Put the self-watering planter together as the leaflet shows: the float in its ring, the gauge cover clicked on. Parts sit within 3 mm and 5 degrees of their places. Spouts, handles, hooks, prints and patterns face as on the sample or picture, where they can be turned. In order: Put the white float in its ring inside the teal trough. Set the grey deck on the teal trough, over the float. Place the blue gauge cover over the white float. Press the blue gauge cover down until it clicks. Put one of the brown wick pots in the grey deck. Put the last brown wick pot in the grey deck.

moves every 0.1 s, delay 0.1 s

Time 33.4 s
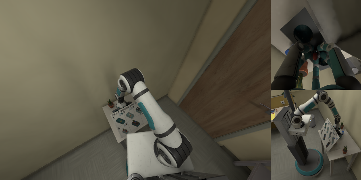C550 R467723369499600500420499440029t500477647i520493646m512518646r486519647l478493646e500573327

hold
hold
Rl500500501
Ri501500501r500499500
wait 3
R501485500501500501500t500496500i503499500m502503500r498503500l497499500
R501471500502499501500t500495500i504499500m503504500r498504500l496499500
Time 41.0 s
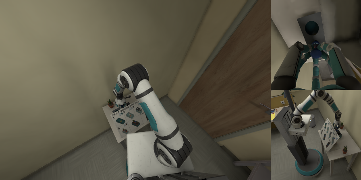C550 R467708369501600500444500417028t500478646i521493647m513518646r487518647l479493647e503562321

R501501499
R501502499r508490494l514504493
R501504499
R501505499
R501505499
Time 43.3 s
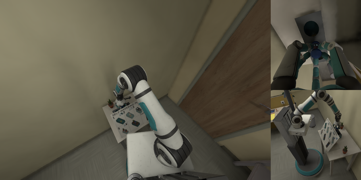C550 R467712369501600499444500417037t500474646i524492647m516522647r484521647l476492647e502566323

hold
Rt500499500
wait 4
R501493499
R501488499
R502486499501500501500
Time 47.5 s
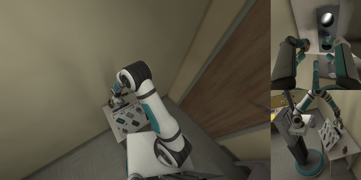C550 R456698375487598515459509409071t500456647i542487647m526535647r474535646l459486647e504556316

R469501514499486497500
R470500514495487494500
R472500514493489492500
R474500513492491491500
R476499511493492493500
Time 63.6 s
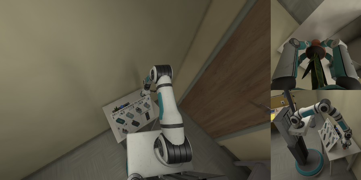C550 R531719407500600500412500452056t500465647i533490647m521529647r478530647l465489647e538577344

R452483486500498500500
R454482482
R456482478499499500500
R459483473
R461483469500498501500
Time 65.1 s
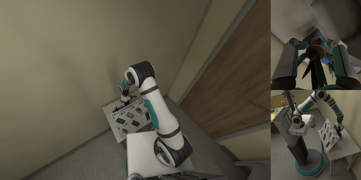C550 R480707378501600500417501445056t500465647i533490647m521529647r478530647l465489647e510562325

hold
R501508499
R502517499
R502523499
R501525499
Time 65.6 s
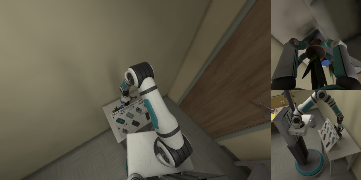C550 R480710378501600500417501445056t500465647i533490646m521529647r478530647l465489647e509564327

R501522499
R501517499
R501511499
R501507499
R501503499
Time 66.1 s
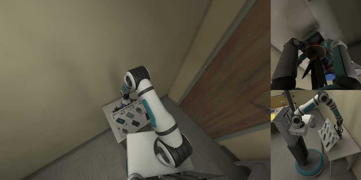C550 R480722378501600500417501445056t500465647i533490646m521529647r478530647l465489647e507573331

R501500499
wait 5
Rt500505499i494501498m496494498r504493498l507503498
Rt500499500i499500500m500499500r500499500l501500500
Ri501500500m500501500r500501500l499500500
Rm500501500r500501500
R501499499t500500499i501500500m500501500r500501500
Rt500499500m501501500r499501500l499500500
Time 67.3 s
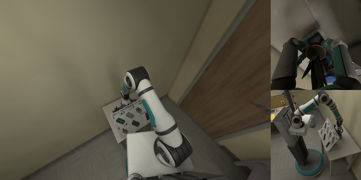C550 R480723378501600500417501445061t500463647i535489647m522531647r477532647l463488647e507573332

Rt500495500i505498500m503504500r497503500l495498500
Rt500495500r497503500
Rl498499500
Rr500500499
Rm500500499
hold
Rl501500499
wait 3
R501486500t500497500i503499500m502502500r499502500l497499500
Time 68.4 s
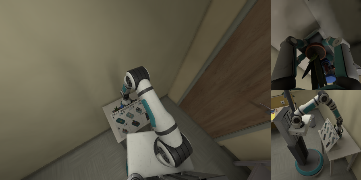C550 R480723378501600500417501445069t500458647i540487647m524534646r475534646l460487646e507573332

R501472500
R501461499r499502500
R502456498
R501454499501498501500
R502455500501497501500
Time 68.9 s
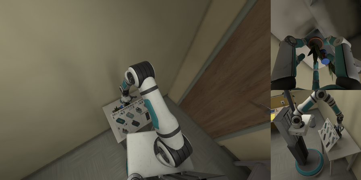C550 R480702378500600501417501444074t500455647i543486647m526536646r474536646l457486646e512559324

R503452502502496502500
R504450504503495502500
R505455505503496502500
R506464508503497501500
R509481514503499501500
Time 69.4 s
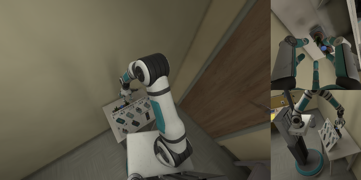C550 R481680380497600506421501439074t500455647i543486647m526536646r474536646l457486646e518547314

R511497518
R511509517501501501500
R509514513
R506510506501501500500
hold
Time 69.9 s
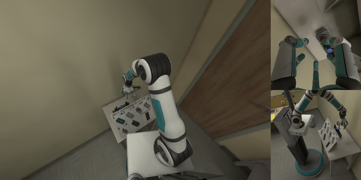C550 R486682389496600508421502439074t500455647i543486647m526536646r474536646l457486646e521548317

hold
hold
hold
hold
hold
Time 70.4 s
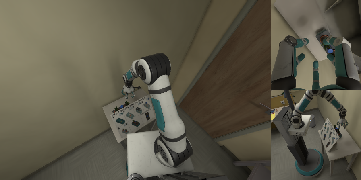C550 R486682389496600509421502439074t500455647i543486647m526536646r474536646l457486646e521548317

hold
hold
hold
hold
hold
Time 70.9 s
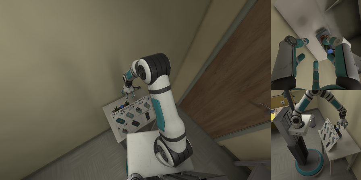C550 R486682389496600509421502439074t500455647i543486647m526536646r474536646l457486646e521548317

done
